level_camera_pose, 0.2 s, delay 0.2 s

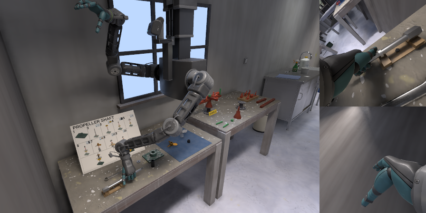R -318 -85 878, -31 58 -76, -33 -81 -48, 96, tips 15 -12 123, 21 106 124, 4 106 125, -13 107 122. L -234 850 869, -12 98 17, -59 -21 78, 0, tips 64 -96 79, 22 -49 74, 5 -51 76, -12 -47 73. Base. Camera 851, -1 37 93, 100 3 0
R420479470469558424467419452096t500500500i500500500m500500500r500500500 L441713467488598517441479578000t500500500i500500500m500500500r500500500 B500500500

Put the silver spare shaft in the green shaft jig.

L442712467488598517441479578000t500501501i500501495m500501494r500501496
